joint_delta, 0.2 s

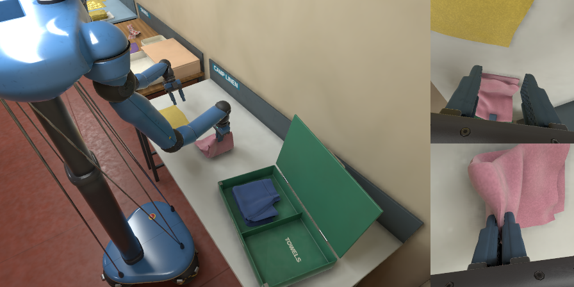R joints -15 17 74 10 -88 14, 523 -56 117, 0 17 -98, -1 98 17, 8. L joints 31 23 62 31 -102 -119, 498 340 136, 1 -58 -82, 100 1 0, 50. Torso joints 843. Base. Camera -39 -937 1111, 37 61 -70, 83 -55 -4

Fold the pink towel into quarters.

R512497498511506487496 L500500501500500500500 B500500500
